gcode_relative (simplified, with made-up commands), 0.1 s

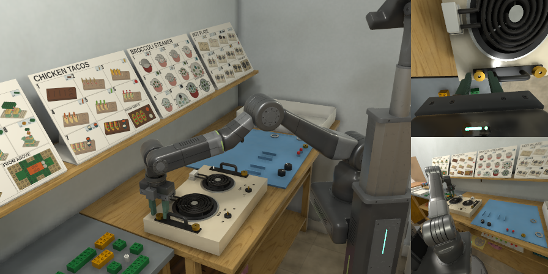R -83 720 87, 0 -1 -100, -49 -87 0, 38. Base. Camera -1192 588 830, 92 -3 -39, -4 -100 -3

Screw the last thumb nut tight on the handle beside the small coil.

G91 G1 X10.2 Y-12.7 Z3.6 A0.4 B0.0 C2.0 S38.3
